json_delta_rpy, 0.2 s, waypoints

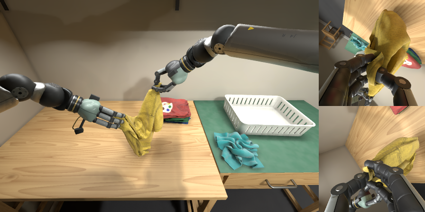R 670 30 339, 22 68 -70, -45 -57 -69, 0, tips 0 -9 144, 23 -5 144, 0 9 149, -23 -6 144. L 545 179 254, 19 -78 -60, 81 47 -36, 0, tips 0 4 142, 23 -3 144, 0 -12 147, -23 -3 144. Base. Head 2 36. Camera 143 4 622, 81 3 -59, 4 -100 0

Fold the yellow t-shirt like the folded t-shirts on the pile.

{"right": {"position": {"x": 7.9, "y": 18.2, "z": -34.2}, "rotation": {"roll": -1.7, "pitch": 1.9, "yaw": -5.0}, "thumb": {"thumb_x": 0.0, "thumb_y": 10.7, "thumb_z": -5.3}, "index": {"index_x": 0.0, "index_y": -0.5, "index_z": -0.2}, "middle": {"middle_x": 0.0, "middle_y": -14.1, "middle_z": -5.8}, "ring": {"ring_x": 0.0, "ring_y": -0.1, "ring_z": 0.0}}, "left": {"position": {"x": -7.0, "y": 13.3, "z": 23.7}, "rotation": {"roll": 1.5, "pitch": 4.0, "yaw": 5.6}, "thumb": {"thumb_x": 0.0, "thumb_y": -5.5, "thumb_z": -2.4}, "index": {"index_x": 0.0, "index_y": 0.8, "index_z": -0.8}, "middle": {"middle_x": 0.0, "middle_y": 9.2, "middle_z": -3.4}, "ring": {"ring_x": 0.0, "ring_y": 0.2, "ring_z": 0.0}}, "base": {"forward": 0.3, "left": 0.2, "turn_left": 0.0}, "head": {"pan": 0.0, "tilt": 0.1}}
